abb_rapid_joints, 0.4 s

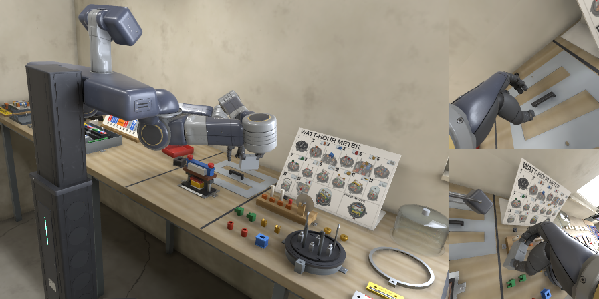R joints 64 99 -83 112 64 -90 85, 477 -300 202, 0 1 -100, 80 -59 -1, 39, tips 15 14 124, 24 68 125, 6 67 125, -10 43 56, -22 42 51. L joints -12 80 -80 48 44 -72 63, 626 -115 100, -1 1 -100, -100 2 1, 48, tips 15 -15 124, 24 -78 125, 6 -78 125, -10 -40 66, -22 -39 60. Torso joints 585. Base. Camera -559 -935 658, 75 56 -34, 62 -78 9
T_ROB_R: MoveAbsJ [63.5,98.6,-82.8,112.2,64.1,-90.1,85.0], vmax, fine, tool0;
T_ROB_R: g_MoveTo 38.6;
T_ROB_R: Set_thumb [15.0,14.0,124.3];
T_ROB_R: Set_index [24.0,67.6,125.2];
T_ROB_R: Set_middle [6.1,67.4,125.5];
T_ROB_R: Set_ring [-10.5,43.4,55.6];
T_ROB_R: Set_little [-22.0,42.0,50.7];
T_ROB_L: MoveAbsJ [-11.7,80.3,-80.1,48.3,43.8,-72.4,62.9], vmax, fine, tool0;
T_ROB_L: g_MoveTo 48.4;
T_ROB_L: Set_thumb [15.0,-14.9,124.5];
T_ROB_L: Set_index [23.7,-78.4,125.3];
T_ROB_L: Set_middle [6.4,-78.3,125.4];
T_ROB_L: Set_ring [-10.0,-40.3,65.7];
T_ROB_L: Set_little [-21.7,-39.4,59.5];
Set_torso [584.6];
Set_base [0.0,0.0,0.0];

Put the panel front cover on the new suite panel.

T_ROB_R: MoveAbsJ [63.5,98.6,-82.7,112.2,64.2,-90.1,85.0], vmax, fine, tool0;
T_ROB_R: g_MoveTo 24.0;
T_ROB_R: Set_thumb [16.2,35.4,120.9];
T_ROB_R: Set_index [22.7,57.4,122.3];
T_ROB_R: Set_middle [6.0,55.9,121.3];
T_ROB_R: Set_ring [-10.2,42.8,55.8];
T_ROB_R: Set_little [-21.3,41.1,51.3];
T_ROB_L: MoveAbsJ [-16.0,79.1,-79.9,41.8,42.8,-68.9,62.5], vmax, fine, tool0;
T_ROB_L: Set_thumb [14.6,-15.5,124.4];
T_ROB_L: Set_index [23.6,-78.5,125.3];
T_ROB_L: Set_middle [6.4,-78.0,125.3];
T_ROB_L: Set_ring [-10.1,-40.1,65.1];
T_ROB_L: Set_little [-21.5,-39.4,59.6];
